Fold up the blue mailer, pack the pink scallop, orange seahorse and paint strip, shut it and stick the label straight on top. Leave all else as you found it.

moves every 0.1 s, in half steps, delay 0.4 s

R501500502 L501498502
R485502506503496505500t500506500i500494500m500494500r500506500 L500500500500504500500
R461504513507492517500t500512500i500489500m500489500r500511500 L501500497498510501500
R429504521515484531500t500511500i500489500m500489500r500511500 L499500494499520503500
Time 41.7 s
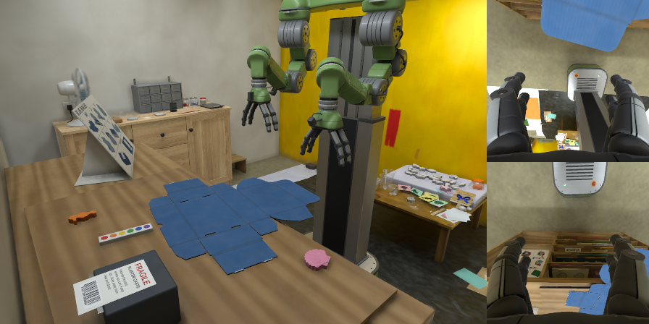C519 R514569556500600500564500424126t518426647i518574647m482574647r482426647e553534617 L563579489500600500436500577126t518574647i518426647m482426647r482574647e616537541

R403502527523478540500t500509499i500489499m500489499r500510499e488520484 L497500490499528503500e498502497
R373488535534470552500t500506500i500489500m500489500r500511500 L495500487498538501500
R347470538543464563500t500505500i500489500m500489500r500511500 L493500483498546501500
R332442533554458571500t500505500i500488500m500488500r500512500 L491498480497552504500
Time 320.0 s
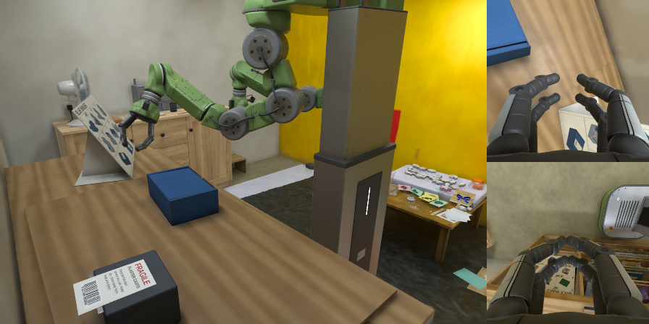C519 R492583603493599508565510425000t519492646i518505646m482507646r482494646e563545567 L407569492465581453412455489025t518521646i518479647m482480647r482521647e494553499

L520516390482468521500
L520516390482468521500
L520516390482468521500
L519516388482468521500
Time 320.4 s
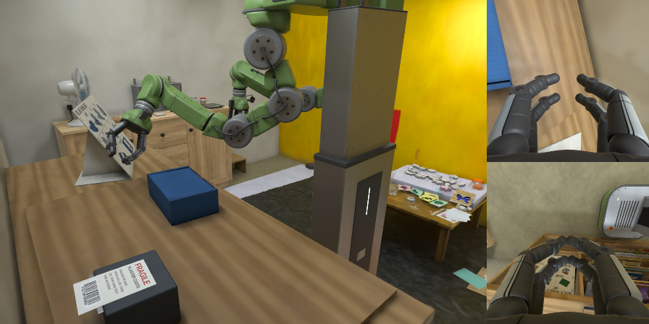C519 R492583603493599508565510425000t519492646i518505646m482507646r482494646e563545567 L407570469466569436424440476025t518521646i518479647m482480647r482521647e496559495

L519516388482468521500
L519516388482468521500
L519516388482468521500
L519516388482468521500
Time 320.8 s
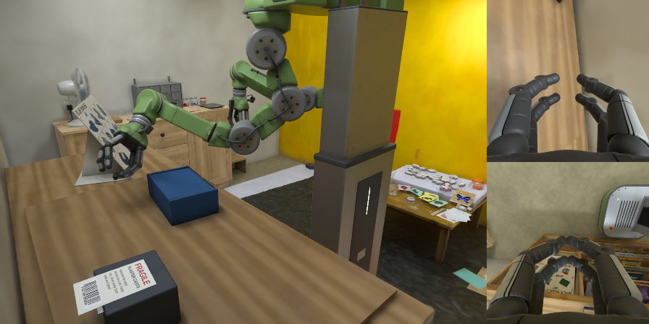C519 R492583603493599508565510425000t519492646i518505646m482506646r482493646e563545567 L411573446473556422440427468025t518521646i518479647m482480647r482521647e500563491

L519516388482468521500
L518516386483468523500
L519516388485468522500
L519516388484468521500
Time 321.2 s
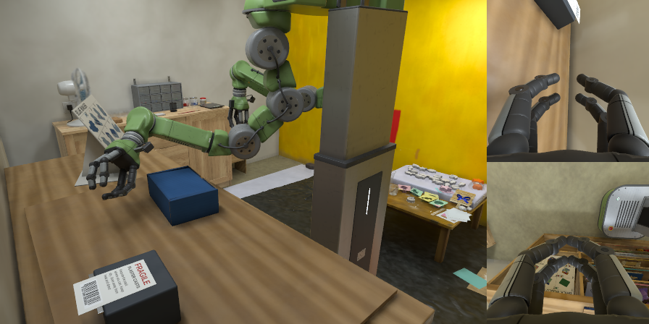C519 R492583603493599508565510425000t519492646i518505646m482506646r482493646e563545567 L414576423485544411460415465025t518521646i518479647m482480647r482521647e499566488

L518516386484470521500
L518516386482470521500
L517516387484470521500
L517514387484468521500
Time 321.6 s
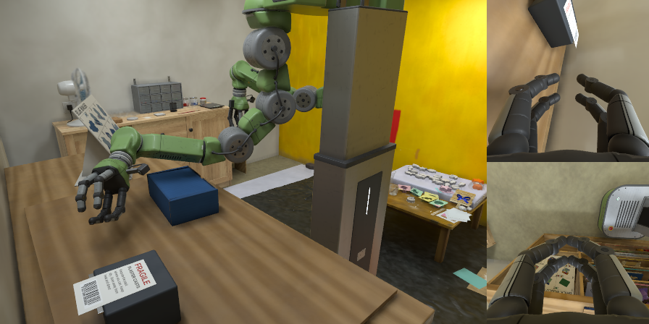C519 R492583603493599508565510425000t519492646i518505646m482506646r482493646e563545567 L418580400500533405481407468025t518521646i518479647m482480647r482521647e493567483

L514510412489476518500
L508504454494488510500
hold
hold
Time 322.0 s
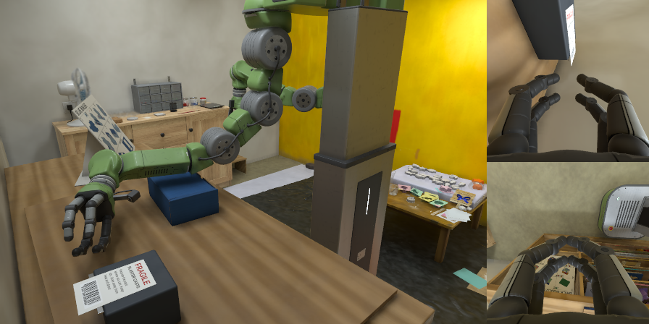C519 R492583603493599508565510425000t519492646i518505646m482506646r482493646e563545567 L422583376517523404500403477025t518521646i518479647m482480647r482521647e482564473

hold
hold
hold
L501500497
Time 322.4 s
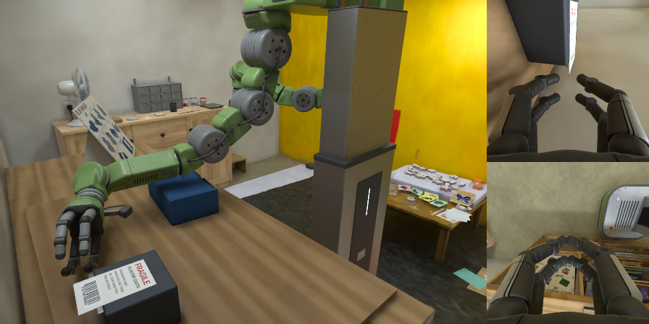C519 R492583603493599508565510425000t519492646i518505646m482506646r482493646e563545567 L423584368524520405508402481025t518521646i518479647m482480647r482521647e474560465

L502500499
hold
L503498501
hold
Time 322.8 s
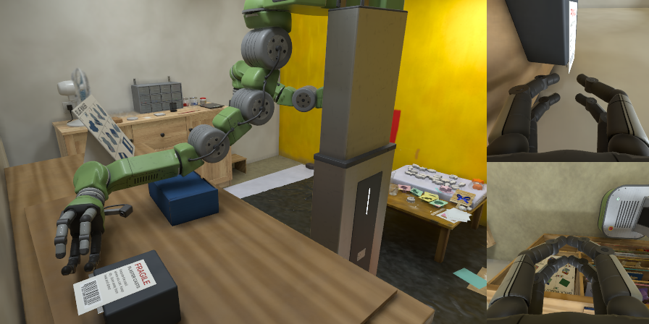C519 R492583603493599508565510425000t519492646i518505646m482506646r482493646e563545567 L423584368524520405508402481025t518521646i518479647m482480647r482521647e474560465

L503498496
L505502481497496504500
L507504468495492507500
L507502475496492505500
L506500490
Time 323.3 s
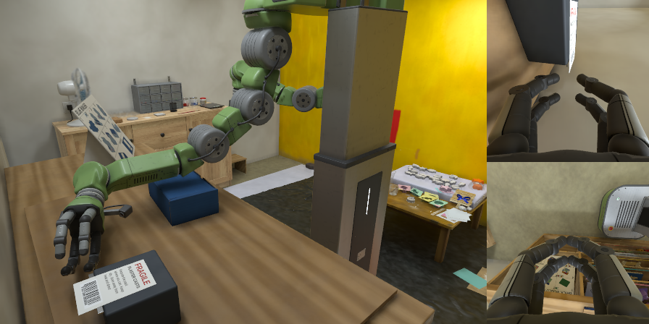C519 R492583603493599508565510425000t519492646i518505646m482506646r482493646e563545567 L423584368524520405508402481025t518521646i518479647m482480647r482521647e474560465

hold
hold
L503496501
hold
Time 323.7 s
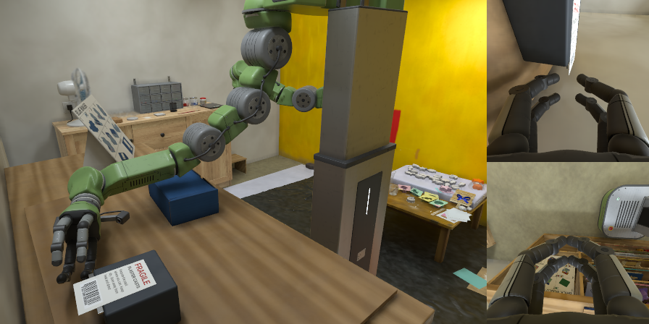C519 R492583603493599508565510425000t519492646i518505646m482506646r482493646e563545567 L423585363527519406512402484025t518521646i518479647m482480647r482521647e471558462

hold
hold
hold
hold
